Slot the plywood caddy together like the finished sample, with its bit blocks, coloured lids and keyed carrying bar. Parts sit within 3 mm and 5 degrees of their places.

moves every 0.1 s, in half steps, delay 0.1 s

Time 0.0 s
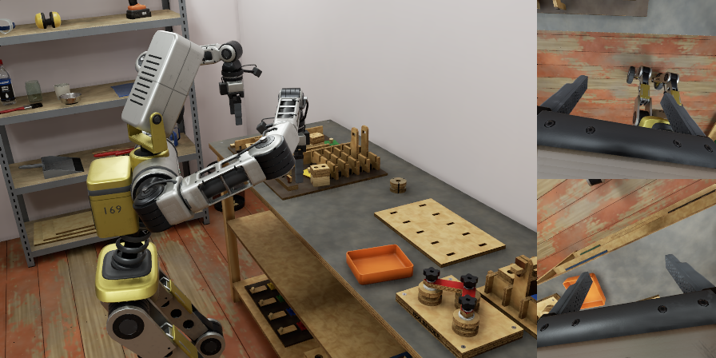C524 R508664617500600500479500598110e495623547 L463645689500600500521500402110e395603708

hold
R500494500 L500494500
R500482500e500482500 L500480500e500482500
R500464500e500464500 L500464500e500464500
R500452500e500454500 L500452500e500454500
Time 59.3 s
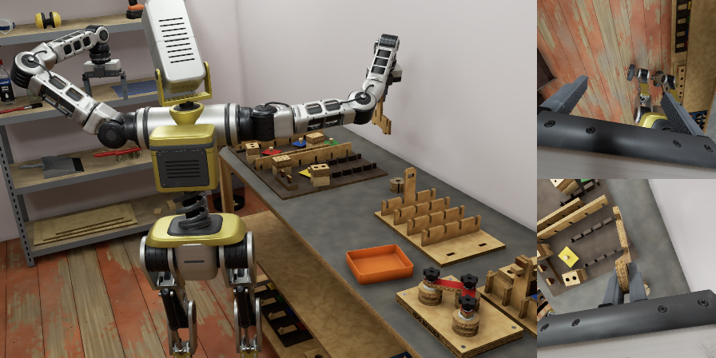C524 R589648730496595530599499516009e560631661 L353630712500600500600500500110e319588649

R548502386500532502500e507512408
R548502386498532500500e503516416
R548500386498532500500e498516424
R546502384500534500500
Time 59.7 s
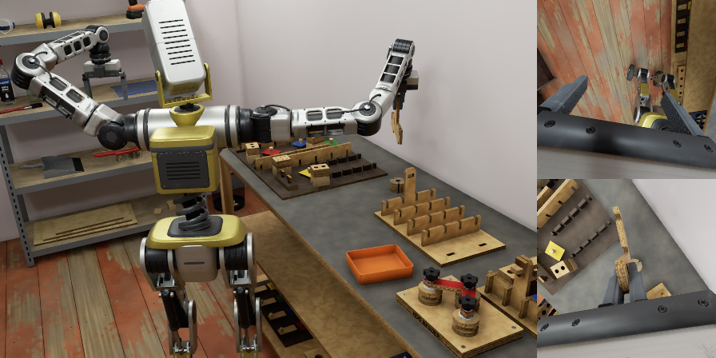C524 R599648705502596529600500492009e562633641 L353630712500600500600500500110e319589649

R544504382500534500500
R540504382500534500500e479486415 Le500500500
R537502382500532500500e471464408
R535498380500532500500e465460414
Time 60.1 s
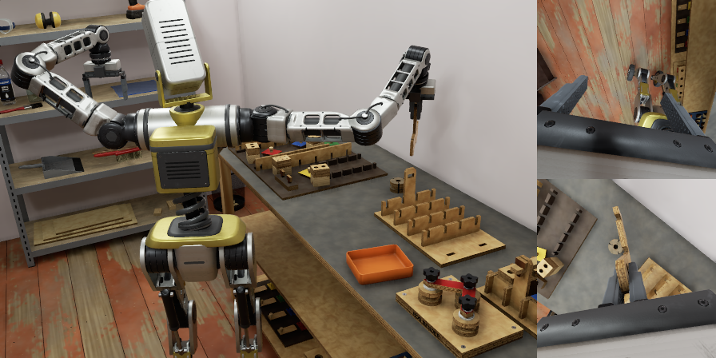C524 R608649680509595528595500468009e559634624 L353630712500600500600500500110e319588649

R533498380500534500500
R531500379500534500500
R527502379498532500500
R523502377498532500500
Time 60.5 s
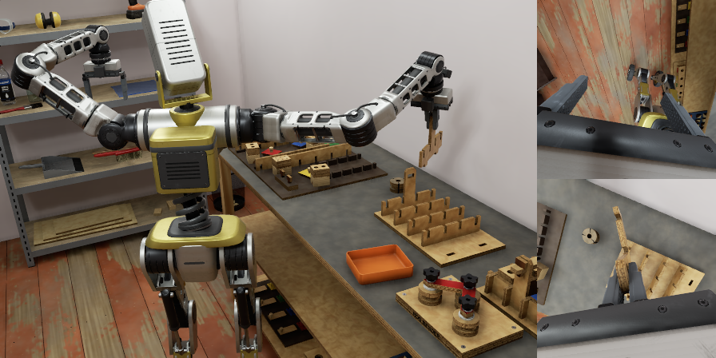C524 R615649654516595525584500445009e552628608 L353630712500600500600500500110e319588649

R521502377500534500500e474502461
R521502375500534500500e476502467
R521504377500534500500e476496471
R519506377498532500500e483494479
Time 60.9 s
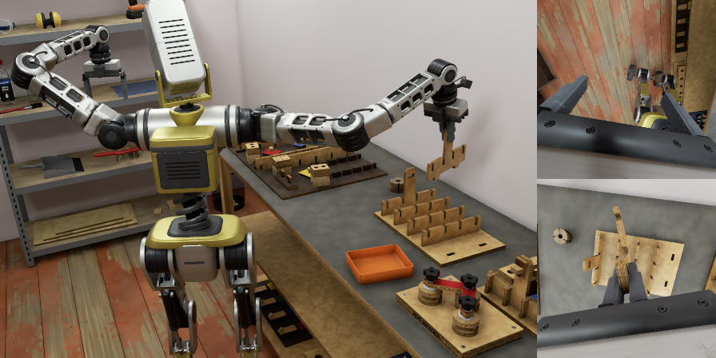C524 R620650628521595520568501426009e546628599 L353630712500600500600500500110e319588649

R519514381498532500500
R518530389500530500500
R515552403500526498500
R512572421500520498500e491542487
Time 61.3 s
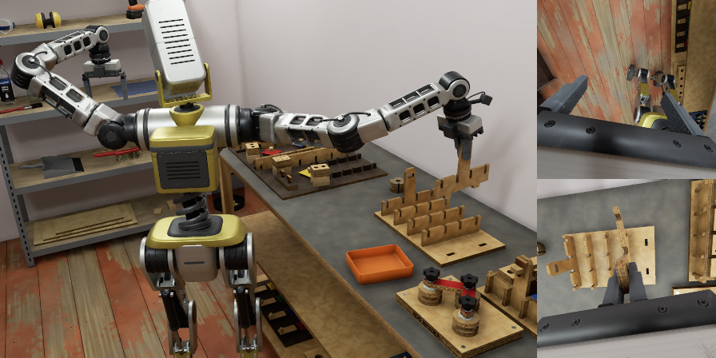C524 R624654603525596515549501413009e543628595 L353630712500600500600500500110e319588649

R509586442498516500500
R506594464498510500500
R503596480500506500500
R501590488500504500500
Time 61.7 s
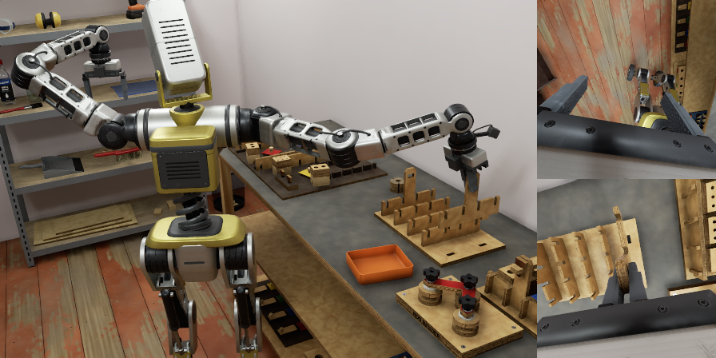C524 R626673592527595512540500408009e541637593 L353630712500600500600500500110e319588649

R500572494
R500550500
R500524500
R498506500
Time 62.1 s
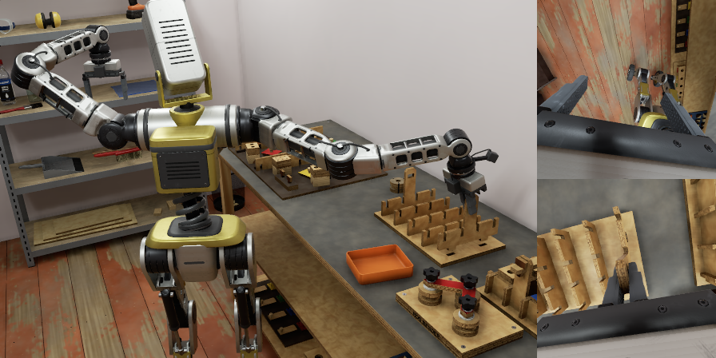C524 R626688591527596511539500408009e540645592 L353630712500600500600500500110e319588649

hold
hold
R502506500
R502514500
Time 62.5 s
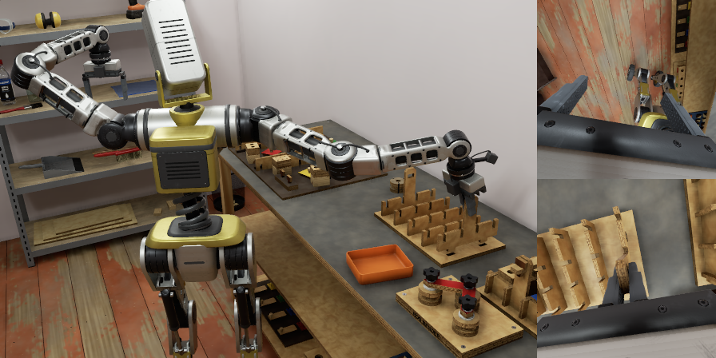C524 R626688591527596511539500408009e540646592 L353630712500600500600500500110e319588649

R502522500
R502524500
R500522500502500502500
R500520500
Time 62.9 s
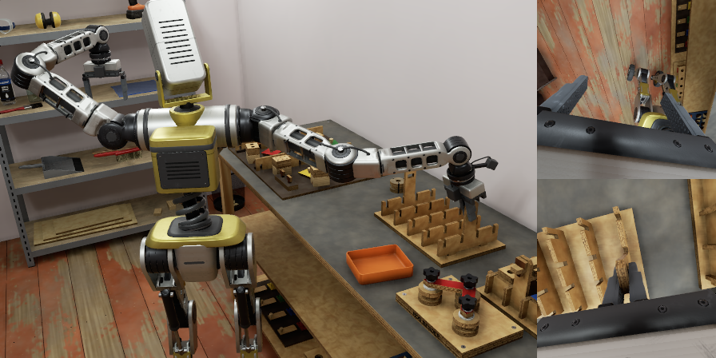C524 R626692591527596511539500408009e540647593 L353630712500600500600500500110e319588649

R500514500
R500510500
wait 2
R500506500
R500502500500500500512
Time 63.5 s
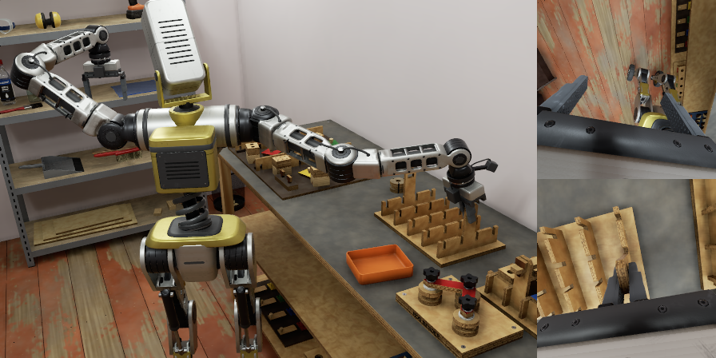C524 R626693591527595512539500408009e540648593 L353630712500600500600500500110e319588649

R500500500
hold
hold
R500496500
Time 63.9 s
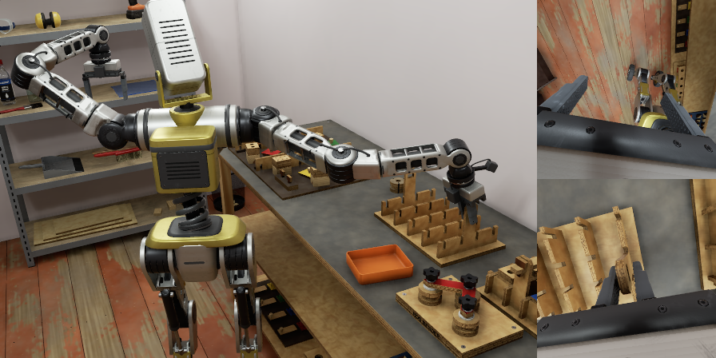C524 R626694591527595512539500408021e540648593 L353630712500600500600500500110e319588649

R500480500e508496502
R500460500
R500438502
R500422500
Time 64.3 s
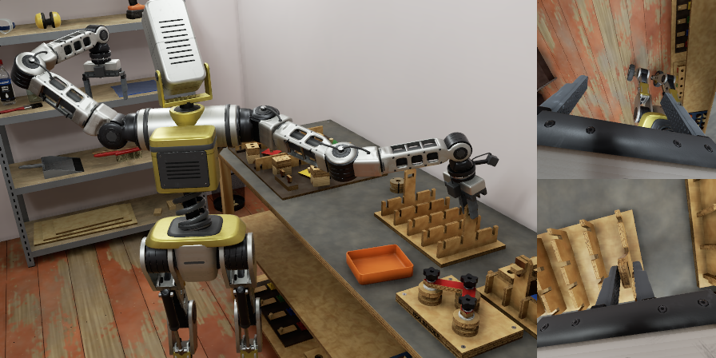C524 R626688591527595512539500408021e540647593 L353630712500600500600500500110e319588649

R500432502
R500454500
R500478500
hold
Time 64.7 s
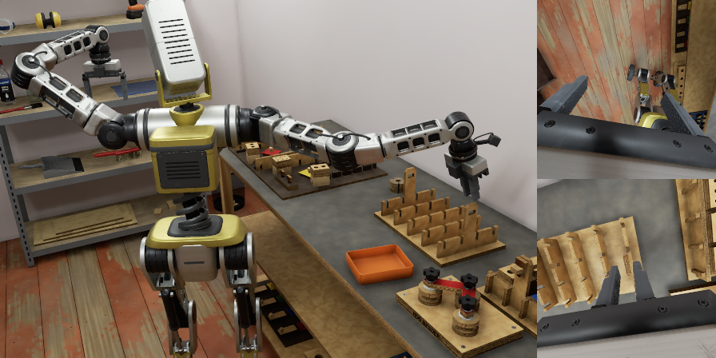C524 R626675591527595512539500408021e541639593 L353630712500600500600500500110e319588649

hold
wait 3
R500500498
hold
hold
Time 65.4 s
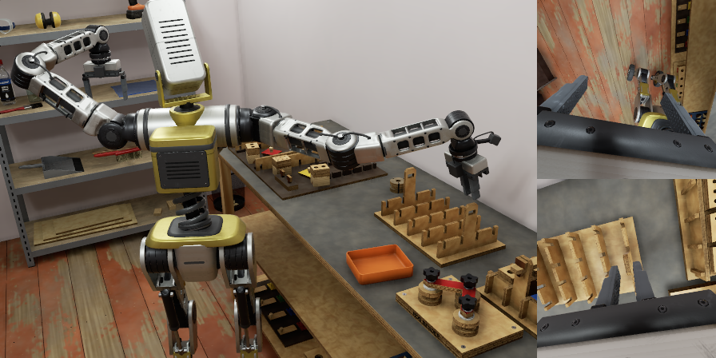C524 R626675591527596512539500408021e541639593 L353630712500600500600500500110e319588649

hold
B500500504
B500500515
B500500531
R502500502500498500500 B501500547
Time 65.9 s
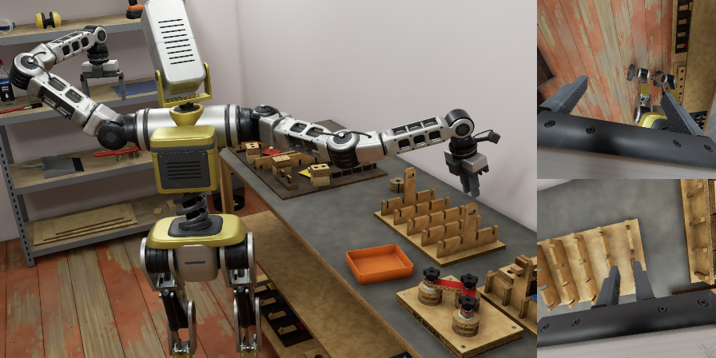C524 R627675596527595513542500409021e542639595 L351630709500600500600500503110e319588647

R502500504 L498500498 B501500559
B501500567
B501500570
R500500500 B501500569
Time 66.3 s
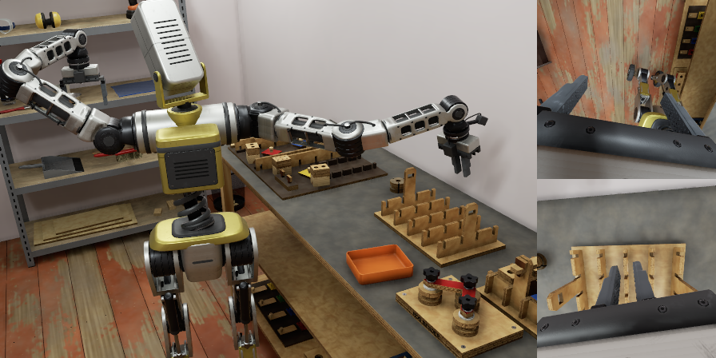C524 R631675627524595517556500417021e547639614 L340630696500600500598500518110e318588629

B501500564
B500500555
B500500542
R500500496 L500500500 B500500526
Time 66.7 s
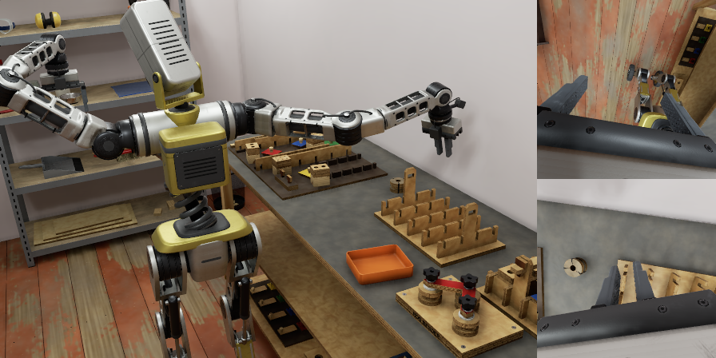C524 R627675669521596521572500430021e548639637 L329630676500600500592500538110e320588607

L500500502 B502500510
R500500496 B509500501
L502500502 B522500499
B537500500
